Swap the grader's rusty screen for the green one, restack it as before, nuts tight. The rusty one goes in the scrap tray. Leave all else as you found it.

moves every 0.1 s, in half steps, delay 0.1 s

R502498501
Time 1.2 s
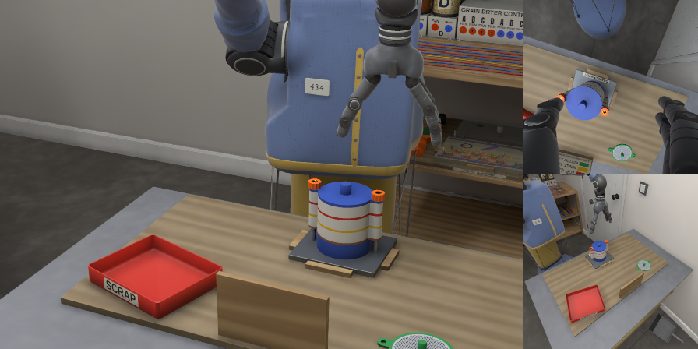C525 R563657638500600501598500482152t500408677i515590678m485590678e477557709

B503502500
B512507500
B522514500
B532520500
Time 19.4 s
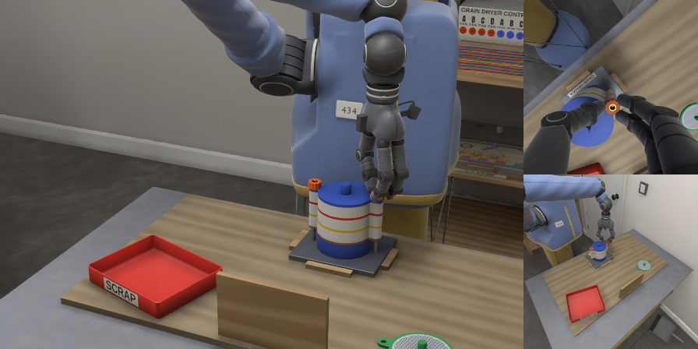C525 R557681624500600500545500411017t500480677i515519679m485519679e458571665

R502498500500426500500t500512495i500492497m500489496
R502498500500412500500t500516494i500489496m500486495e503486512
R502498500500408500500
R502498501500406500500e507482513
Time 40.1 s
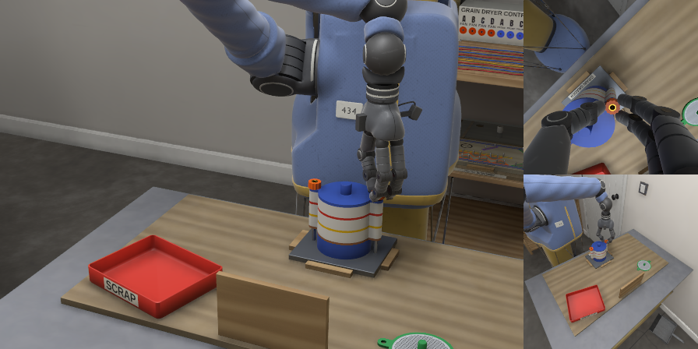C525 R557681624500600500538500407017t500480678i515520678m485518679e457571665

R502498501500442502500t500510496i500495498m500494497
R502498501500424502500t500516494i500491496m500491496e504488509
R502498500500412500500t500517493i500490496m500489495
R502498500500406500500m500489496e503484514
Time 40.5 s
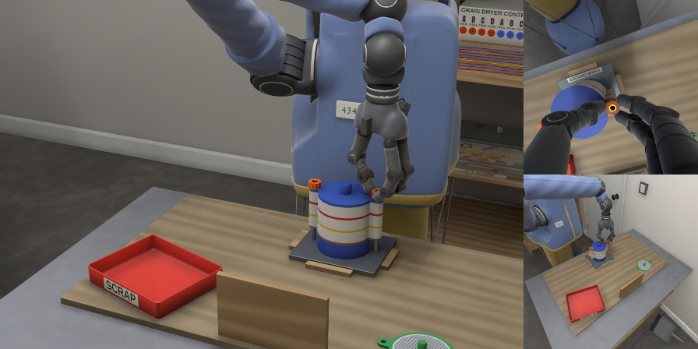C525 R556681624500600500575500434014t500481677i515518677m485518678e458569667

R502498500500406500500
R504496501500406502500e507482513
R504496501500406502500t500515494
R504498501500406500500e510482514
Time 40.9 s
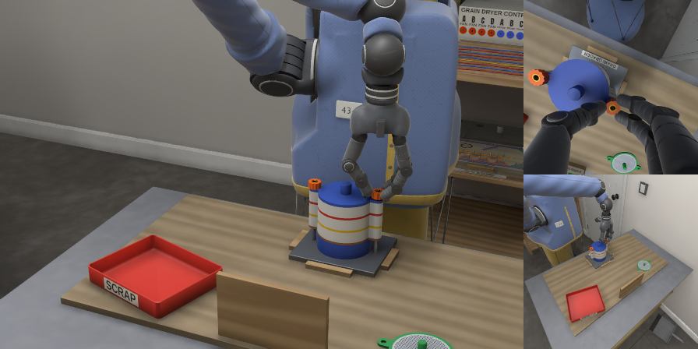C525 R556681623500600500600500508014t500482677i515518677m485518678e460565670

R504496501500404500500
R505496503498406500500
R505498503500408500500e512482514
R505496503500406502500
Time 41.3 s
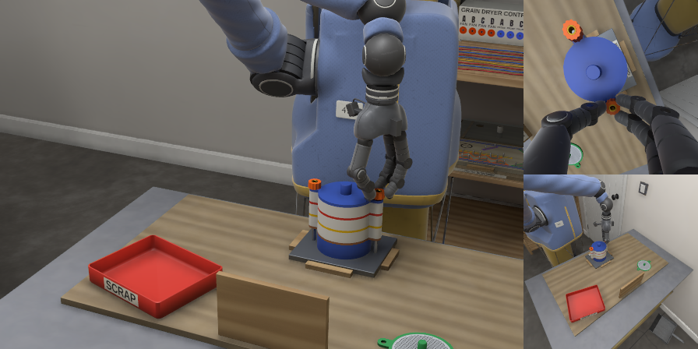C525 R556681623500600500570500572014t500482677i515518677m485517678e463560674

R505496503500404502500
R505498503500402500500e512484514
R505498505500402500500
R503498505500404500500e516480517
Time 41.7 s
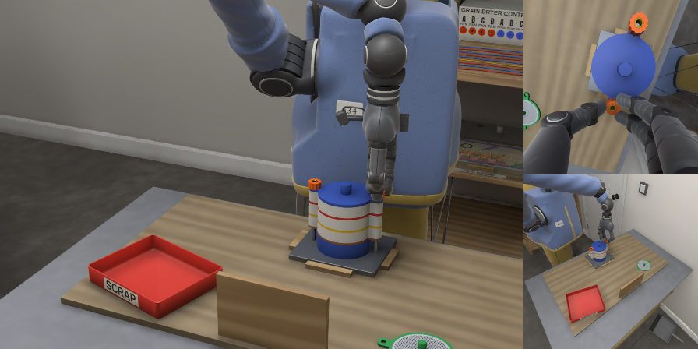C525 R557681623500600500503500600014t500481677i515518677m485517678e466556677

R503498505500402502500
R503498505499402502500
R503498505500402500500e514484517
R503498505500400500500
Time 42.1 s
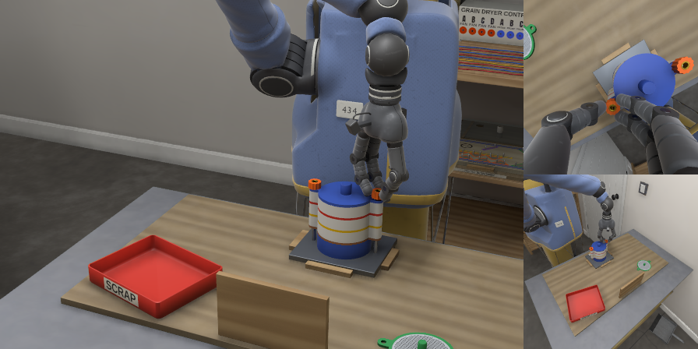C525 R557681623500600500441500581014t500481677i515518677m485517678e469552680

R501498506500402500500e519480518
R501498506500402502500
R501498506500404502500
R501498506500402500500e517484519
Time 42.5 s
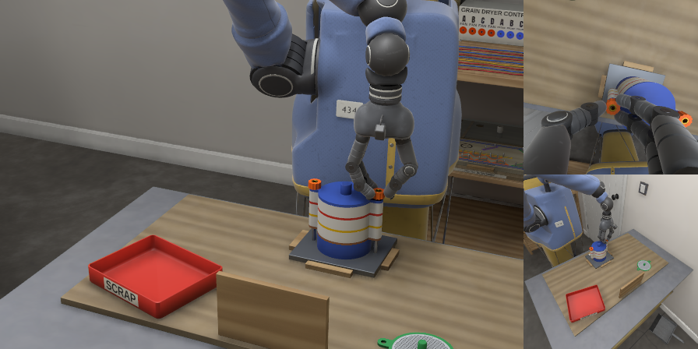C525 R558681623500600500402500519014t500482677i515518677m485517678e474547684

R499498504500402500500
R499498504500402500500e521482520
R499498504500402500500
R499498504498402500500
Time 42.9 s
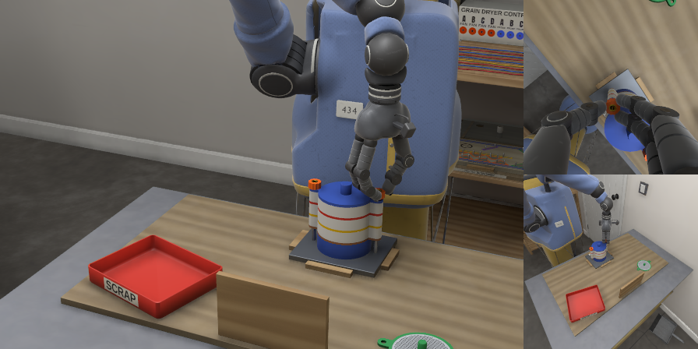C525 R557681624500600500421501439014t500482677i515518677m485517678e479542690

R500498502499402502500e527482520
R500498502500404502500
R500496502500426500500e505496505
R500492500500452500500e484508492
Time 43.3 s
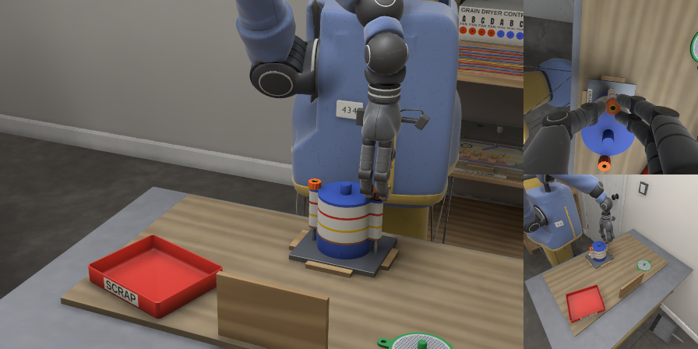C525 R557680624500600500476500403014t500482677i515518677m485518678e483539694

R500492500500476500500e485510489
R502494501500492500500e493506496
Re498502499
hold
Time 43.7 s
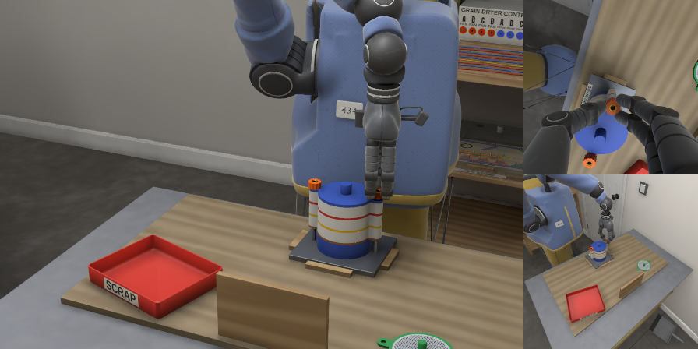C525 R557680624500600500488500401014t500482677i515518677m485518678e481540693

Rt500512495i500493498m500491497
R502496501t500505498i500497499m500496499
R502498501500502500500t500499500i500501500m500501500
R502500501500506500500t500498500i500502500m500502500
R502500501500512500500t500497500i500503500m500503500
R502498501500522500500t500496500i500504500m500504500
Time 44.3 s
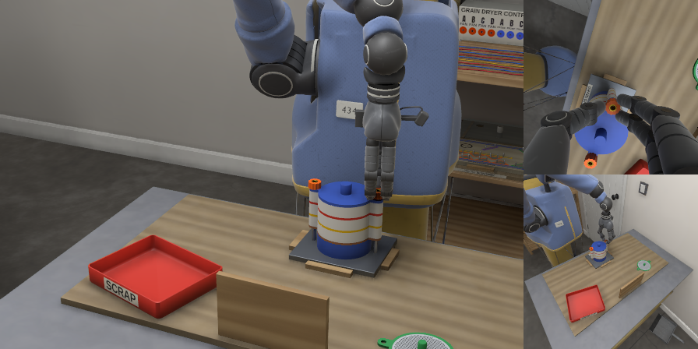C525 R557680624500600500484500401018t500479677i515520678m485520678e481541692

R502498501500534500500t500493500i500508500m500507500
R502498501500558500500i500508501
R504496499500582500500i500503501m500503500
R504496499500592500500e483518479
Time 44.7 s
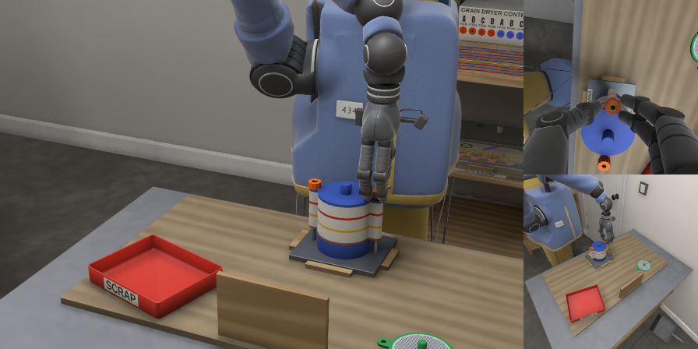C525 R557680624500600500458500409030t500473677i515526678m485525678e479542690

R504498501500594500500
R504498501498594500500
R504498499500594500500e482520478
R502498500500596500500
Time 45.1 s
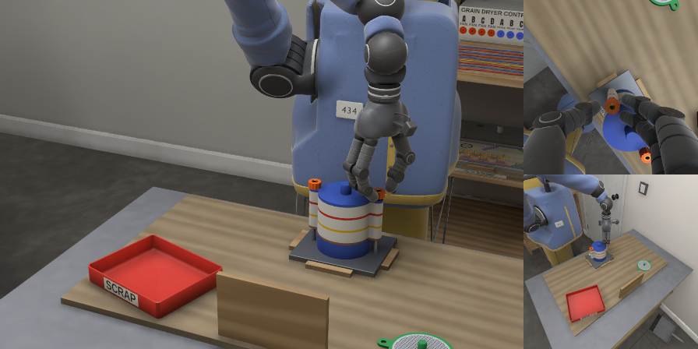C525 R557680624500600500405500467032t500472677i515526679m485526678e473547685

R502498501500594500500
R502500501500594500500e482522478
R502498500500594500500
R502498500500596500500
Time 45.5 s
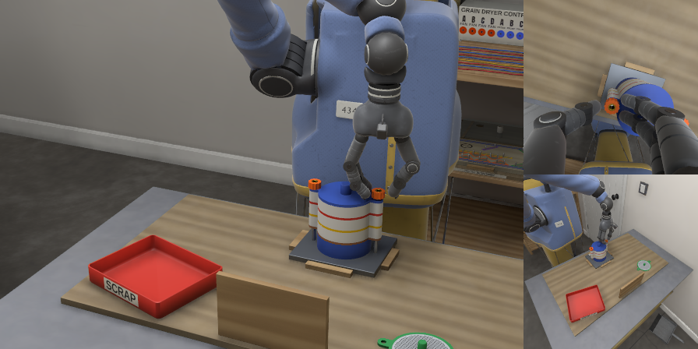C525 R557680623500600500404500530032t500472677i515526679m485526678e470551682

R502498500500594500500e485520481
R500498500500592500500
R500498502500594500500
R500498502500596500500e485522481
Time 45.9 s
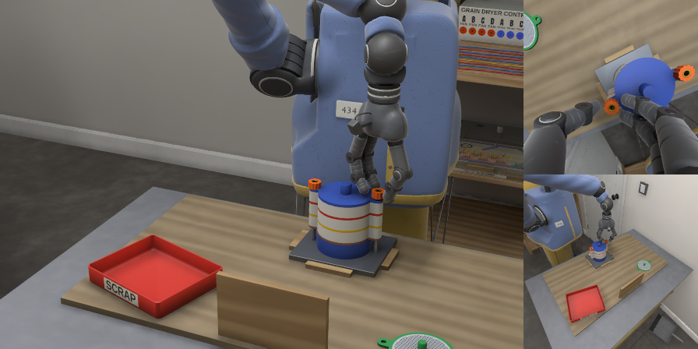C525 R557680623500600500457500590032t500472677i515526679m485526678e465557676

R502498501500592500500
R500498502500594500500e488520484
R500498502500594500500
R500498502500592500500
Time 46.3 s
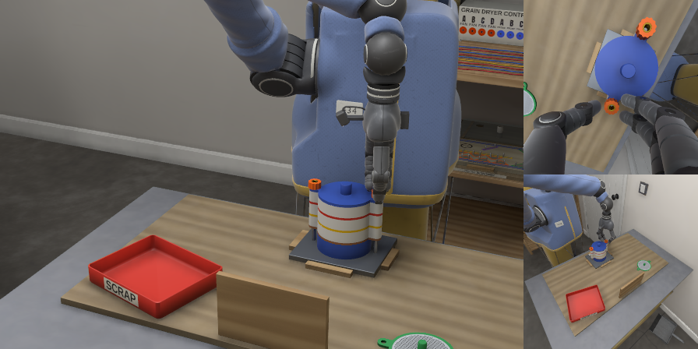C525 R557680623500600500527500596032t500472677i515526679m485526678e462561673

R500498502500594500500e488520482
R500498502500594500500
R501498504500594500500e488520486
R503498503500596500500
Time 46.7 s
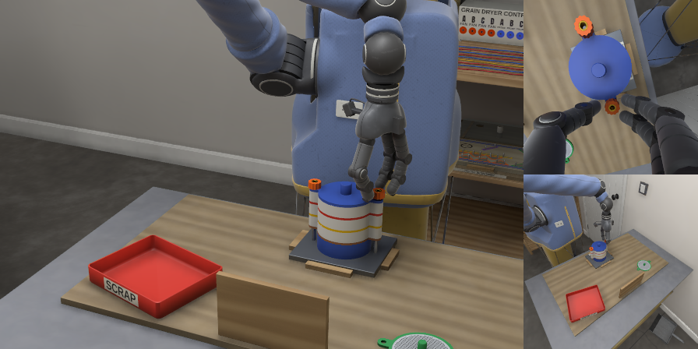C525 R556680623500600500584500554032t500472677i515526679m485526678e460565670

R503498503500594500500e490520486
R503498503500594500500
R501498504500596500500e488520486
R503498503500594498500
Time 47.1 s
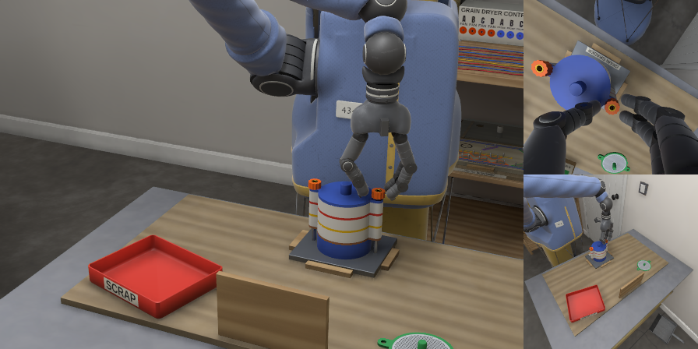C525 R556680624500600500599500484032t500472677i515526679m485526678e458569667

R503498503500592500500e490520486
R502498501500592500500
R505498503500594500500e493518487
R505498503500590500500e494512491
